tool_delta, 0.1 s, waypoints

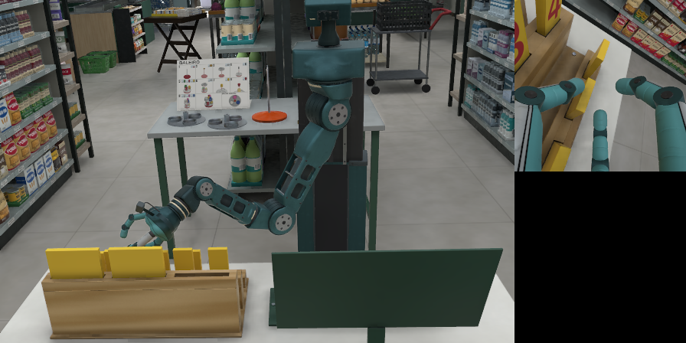R -381 714 1299, -83 55 5, 6 -1 100, 43, tips 0 -30 153, 26 15 152, -26 15 152. Base. Camera 1696, -2 37 93, 100 5 0

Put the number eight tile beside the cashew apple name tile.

R494493511500501500499t500500500i499499500m501500500 B500500500
